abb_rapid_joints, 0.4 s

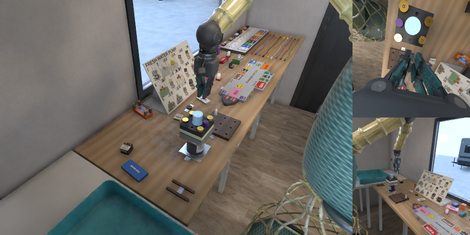R joints 127 21 53 118 -65 -58 -16, 594 18 266, 0 -1 -100, 100 8 0, 11. Torso joints 709. Base. Camera 193 676 744, 50 -60 -63, -77 -64 0
MoveAbsJ [127.4,20.7,53.1,118.0,-64.8,-58.0,-16.4], vmax, fine, tool0;
g_MoveTo 10.8;
Set_torso [709.2];
Set_base [0.0,0.0,0.0];

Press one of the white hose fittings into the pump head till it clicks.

MoveAbsJ [126.6,10.5,57.6,113.4,-61.2,-56.9,-8.2], vmax, fine, tool0;
g_MoveTo 0.5;
